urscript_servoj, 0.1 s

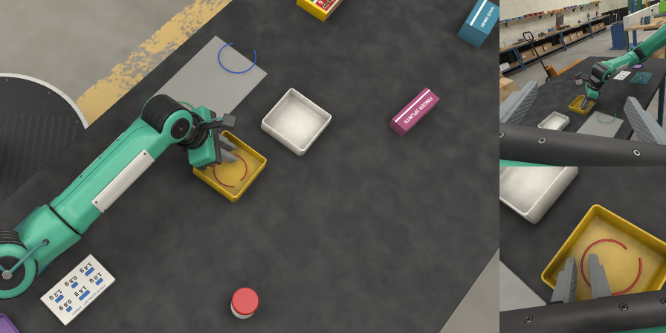R joints 36 40 -48 107 -151 72 42, 650 -220 19, 60 8 -80, 14 -99 0, 16. L joints 37 22 3 102 109 -91 116, 571 195 347, 2 -100 -7, -92 0 -39, 110. Torso joints 636. Camera 575 -796 1235, 9 41 -91, 100 1 10
servoj([0.6277, 0.7039, -0.8325, 1.8680, -2.6330, 1.2593, 0.7258]) # right
rq_move(218) # right
servoj([0.6486, 0.3918, 0.0607, 1.7822, 1.9017, -1.5829, 2.0304]) # left
rq_move(0) # left
set_torso([0.636])

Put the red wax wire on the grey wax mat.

servoj([0.6244, 0.7029, -0.8341, 1.8644, -2.6368, 1.2540, 0.7261]) # right
rq_move(227) # right
servoj([0.6497, 0.3915, 0.0599, 1.7801, 1.9012, -1.5831, 2.0301]) # left
